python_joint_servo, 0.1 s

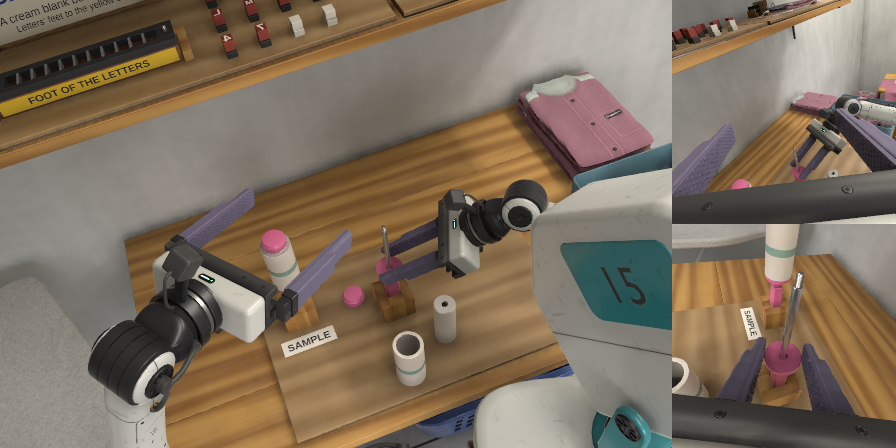R joints 59 -7 -51 75 66 -66 156, 490 252 141, 8 81 -58, 99 -10 0, 46. L joints 18 76 63 120 -65 92 9, 325 348 478, 82 -49 -29, -53 -85 -5, 128. Torso joints 312. Camera -182 209 1095, 62 11 -77, 0 -99 -14
right.servo_j([1.038, -0.118, -0.893, 1.317, 1.157, -1.148, 2.731])
right.gripper.move(0.046)
left.servo_j([0.307, 1.325, 1.096, 2.095, -1.131, 1.604, 0.150])
left.gripper.move(0.128)
torso.move(0.312)

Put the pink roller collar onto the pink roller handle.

right.gripper.move(0.073)
